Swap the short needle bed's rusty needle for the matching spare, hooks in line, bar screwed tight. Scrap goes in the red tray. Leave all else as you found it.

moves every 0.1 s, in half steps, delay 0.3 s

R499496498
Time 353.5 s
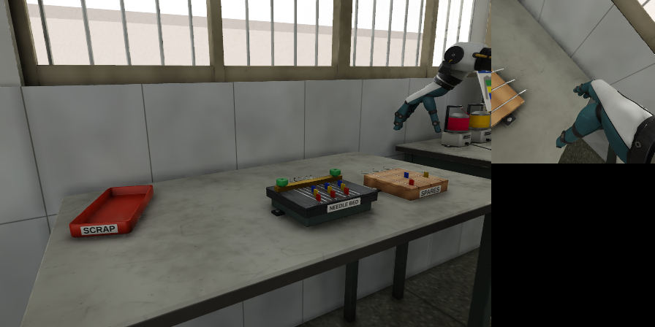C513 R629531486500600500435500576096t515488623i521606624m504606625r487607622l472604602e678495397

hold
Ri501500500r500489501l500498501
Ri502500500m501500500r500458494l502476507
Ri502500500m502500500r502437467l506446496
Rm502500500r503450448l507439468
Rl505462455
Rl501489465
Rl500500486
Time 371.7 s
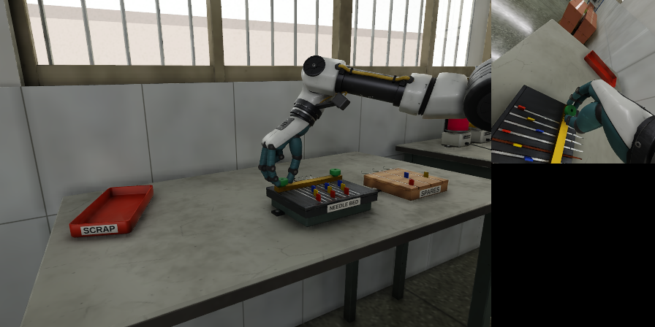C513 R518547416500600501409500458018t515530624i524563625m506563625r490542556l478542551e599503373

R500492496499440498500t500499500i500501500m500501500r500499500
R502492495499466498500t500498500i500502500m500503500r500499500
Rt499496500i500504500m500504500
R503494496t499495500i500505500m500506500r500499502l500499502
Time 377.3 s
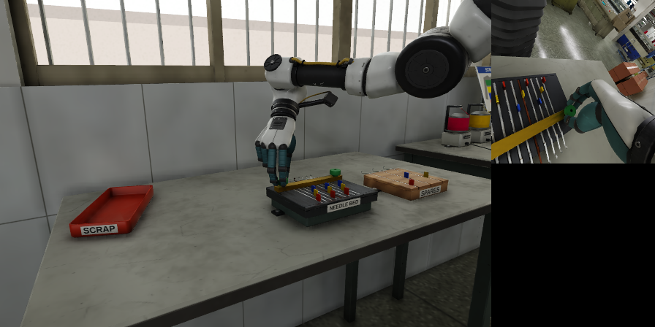C513 R518547416499600500461500408021t516528625i524565625m506564626r490542556l478541551e576490380

R503496496500602500500i500501500r500500505l500499504
R502496495500610500500t500500499i500499500r500500503l500499503
R500496496500612500500t500501500r500500502l501499504
R498498497499610503500r500500502l501499504
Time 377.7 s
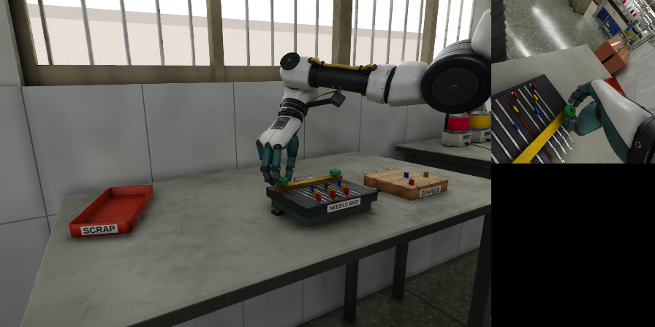C513 R518547416500600501434501425032t515523625i523571625m506570625r490540559l478540553e586496379

R498498497501610502500r500500502
R499498498500612500500r500500502
R499498498500610500500r500500502
R499498498502614499500
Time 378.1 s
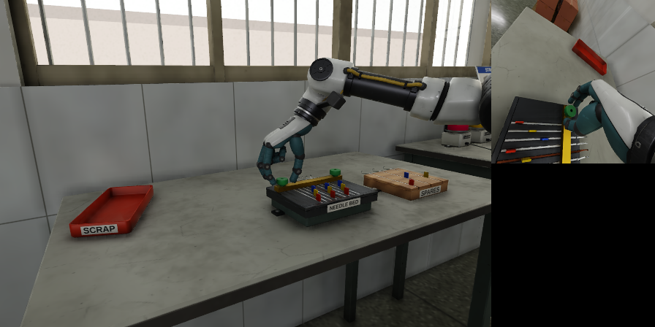C513 R519547416501600500400501491031t515524624i523570625m506570625r490540563l479539558e603505370

R499498498502616499500
R499498498501618497500
R499500498501618497500
R499498498503620496500
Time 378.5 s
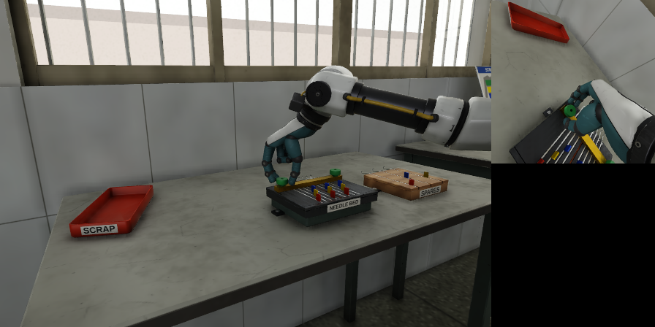C513 R519547416499600499430500571031t515524624i523570625m506570625r490540565l479539559e600512353

R499498498501620497500
R499496498501622497500
R499496498500620496500
R498496497500612496500
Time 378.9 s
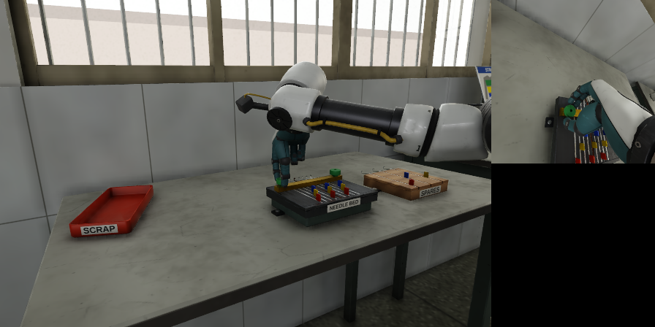C513 R519547416499600500504501600031t515524624i523570625m506570625r490540566l479539559e584511343

R501494497501596497500t500509500i500491500m500492500
R503494496499568498500t500503500i500498500m500499500
R503494496499540498500i500498500m500499500
R503494496i500495500m500496500
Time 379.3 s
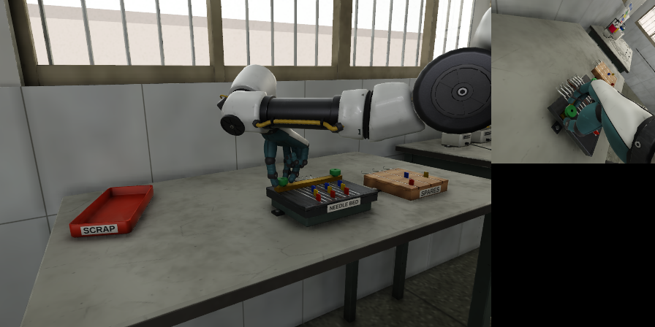C513 R518547416500600500575500566030t515524624i523570625m506570625r490540566l479539559e565501348

R501494497500504500500i500495500m500496500
R501496497i500495500m500496500
Rt500502500i500497499m501500500
Rt501509498i499495498m500497499r500500499l500501499
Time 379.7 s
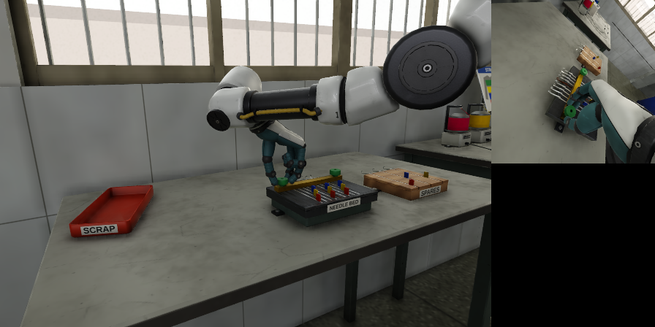C513 R518547416500600500589500545022t515527624i524564626m506565625r490540566l479539559e558494353

R499496498500490500500t501513497i499493498m500495498r500500497l501500497
R498496497500476500500t501515496i499492497m500494497l501500497
R501496497501448502500t501515496i499491497m500494497r500500497l501500497
R501496497501420502500r500500497l500500498
R501496497500398500500t502516495i498490497m499493497l500500498
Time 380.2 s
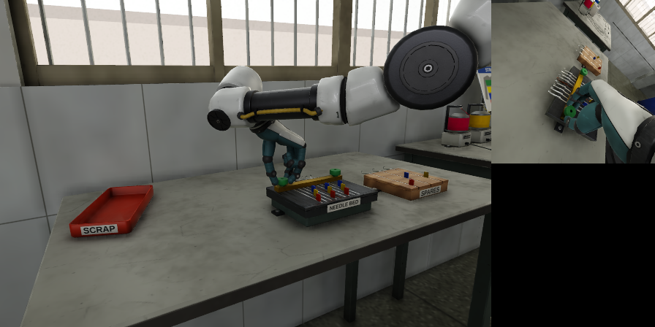C513 R518547416500600500589500546020t515528624i524562626m506563625r490540565l479539558e558494353

R501496497500384500500t502514496i498491498m500494498r500500497l500500498
R501496497500380500500t502516495i498490497m500493497l500501498
R501496497503380501500t502518494i498489496m500492497r500501497l500501498
R501496497503380501500t502520493i498487495m499491496
